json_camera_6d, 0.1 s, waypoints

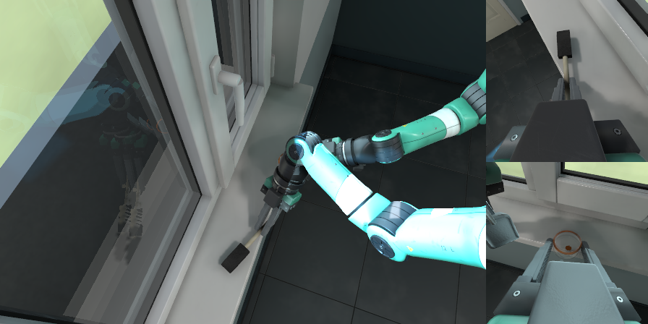R 129 2 950, -82 15 55, 15 -87 46, 57. L 47 161 871, -33 78 53, -72 -57 39, 10. Base. Camera 1866, -4 -47 -88
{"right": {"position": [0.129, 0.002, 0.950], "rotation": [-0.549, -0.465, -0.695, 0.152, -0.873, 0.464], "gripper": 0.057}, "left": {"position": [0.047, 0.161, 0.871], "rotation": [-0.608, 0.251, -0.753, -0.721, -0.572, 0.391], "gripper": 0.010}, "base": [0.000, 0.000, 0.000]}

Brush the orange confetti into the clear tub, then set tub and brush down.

{"right": {"position": [0.089, -0.023, 0.968], "rotation": [-0.543, -0.472, -0.694, 0.177, -0.873, 0.455], "gripper": 0.052}, "left": {"position": [0.019, 0.197, 0.858], "rotation": [-0.588, 0.229, -0.775, -0.728, -0.567, 0.385], "gripper": 0.000}, "base": [0.000, 0.000, 0.000]}
